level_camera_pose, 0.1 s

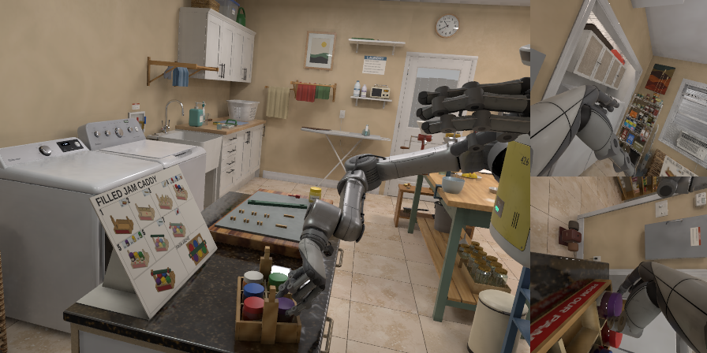R 86 469 779, -65 72 -25, 36 0 -93, 25, tips 14 22 134, 17 78 135, 7 48 68, -11 46 61. L 220 30 467, -76 34 56, 65 40 64, 104, tips 9 10 133, 25 -112 135, 6 -113 135, -11 -113 131. Base. Camera 1465, 2 23 97, 100 -9 0
R521617445435572475536500407025t500500500i500500500m500500500r500500500 L555508367424534556565540564104t500500500i500500500m500500500r500500500 B500500500

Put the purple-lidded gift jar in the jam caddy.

R522618445435572475536500407010t502544483i507453478r500499501
